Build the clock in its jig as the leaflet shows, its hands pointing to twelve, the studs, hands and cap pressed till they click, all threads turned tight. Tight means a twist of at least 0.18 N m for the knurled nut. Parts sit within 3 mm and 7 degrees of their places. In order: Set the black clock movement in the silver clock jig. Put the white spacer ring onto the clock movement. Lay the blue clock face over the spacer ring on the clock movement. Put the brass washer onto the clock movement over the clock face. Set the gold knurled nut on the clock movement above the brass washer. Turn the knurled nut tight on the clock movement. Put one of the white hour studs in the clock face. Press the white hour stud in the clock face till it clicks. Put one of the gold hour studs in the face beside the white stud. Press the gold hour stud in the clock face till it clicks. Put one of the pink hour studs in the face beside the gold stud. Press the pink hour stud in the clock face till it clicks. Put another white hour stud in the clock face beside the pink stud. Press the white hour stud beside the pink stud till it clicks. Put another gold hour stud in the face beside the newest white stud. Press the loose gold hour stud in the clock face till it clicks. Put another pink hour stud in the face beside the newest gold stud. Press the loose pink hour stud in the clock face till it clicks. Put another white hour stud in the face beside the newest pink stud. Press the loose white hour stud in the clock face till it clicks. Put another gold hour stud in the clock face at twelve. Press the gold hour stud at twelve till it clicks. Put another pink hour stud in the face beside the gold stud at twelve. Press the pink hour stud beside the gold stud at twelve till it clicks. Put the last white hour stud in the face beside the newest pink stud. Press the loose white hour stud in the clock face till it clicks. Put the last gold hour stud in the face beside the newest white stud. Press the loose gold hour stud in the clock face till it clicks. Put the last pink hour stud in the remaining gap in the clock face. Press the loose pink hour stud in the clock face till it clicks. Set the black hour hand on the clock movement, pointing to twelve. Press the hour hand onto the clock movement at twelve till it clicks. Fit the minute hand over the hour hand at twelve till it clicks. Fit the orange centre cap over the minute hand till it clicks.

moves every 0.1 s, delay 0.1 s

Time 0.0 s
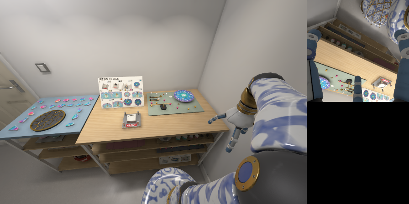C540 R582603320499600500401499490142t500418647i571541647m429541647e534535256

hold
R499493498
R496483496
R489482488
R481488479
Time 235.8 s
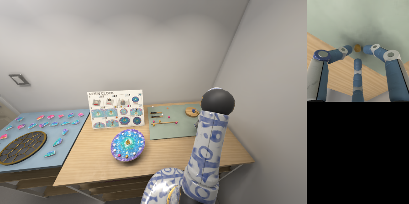C540 R589664374500600500597500523026t500479647i518510647m482510647e552556318

R499508499
R500508500
R500505500
hold
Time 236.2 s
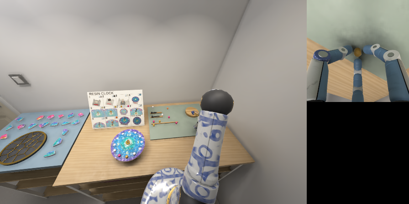C540 R589668374500600500597500523026t500479647i518510647m482510647e552558320

hold
Rt500503500i497498500m503498500
Rt500505500i495497500m505497500
Rt500505500i495497500m505497500
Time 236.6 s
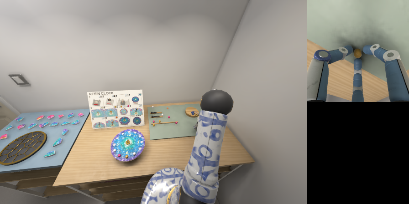C540 R589669374500600500597500523023t500480647i517509647m483509647e552558320

Rt500505500i494497500m505497500
Rt500505500i494497500m505497500
Rt500503500i496498500m506497500
Rt500504498i494497497m506497497
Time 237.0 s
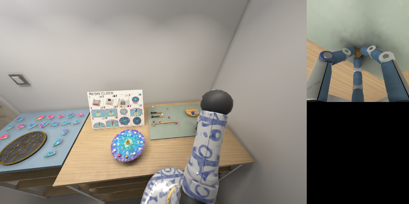C540 R589669374500600500597500523013t500485647i512507648m487507648e552558320

Rt500508496i489494493m511494493
Rt500511494i485491490m515492490
Rt500511494m514492491
Ri486492491
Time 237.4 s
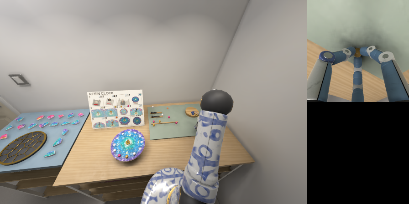C540 R589669374500600500597500523010t500486647i511506647m489506647e552558320

hold
hold
R496486499
R488474497
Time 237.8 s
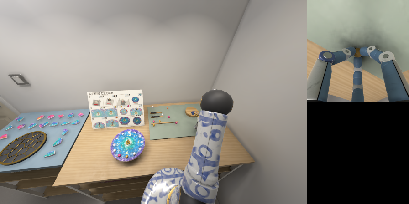C540 R589668374500600500597500523010t500486646i511506647m489506647e552558320

R470474493500501500500
R454481490
R447487488499501500500
R446489487
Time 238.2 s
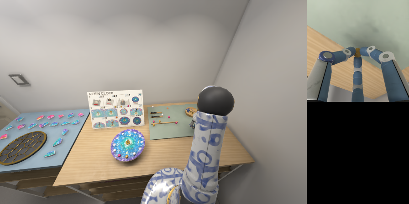C540 R575659370500600501597499522010t500486646i511506647m489506647e545550313

R446490487500501501500
R444490487500502501500
R445490487
R444490487
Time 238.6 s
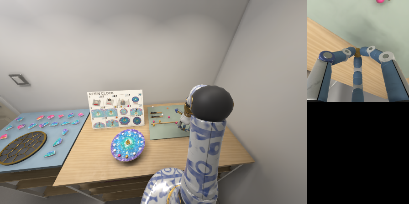C540 R551655364500600501598500520010t500486646i511506647m489506647e535544303

R446490487499501500500
R446490488
R446490488500501501500
R444490487500501501500
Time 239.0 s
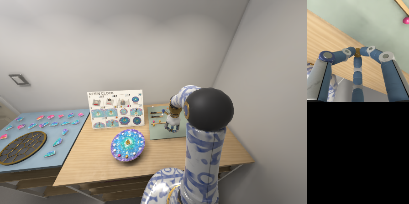C540 R528650359501600500598499519010t500486646i511506647m489506647e529540294

R444490487500501501500
R445490488500501501500
R445490487500501501500
R445490487500501501500
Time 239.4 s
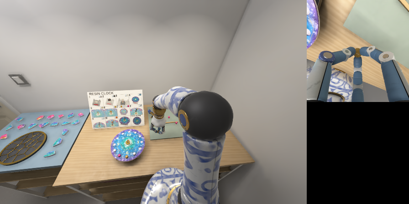C540 R504646353500600500598499517010t500486646i511506647m489506647e524539289

R445490487499501501500
R444490487499501501500
R445492487500502500500i487491492
R444494487
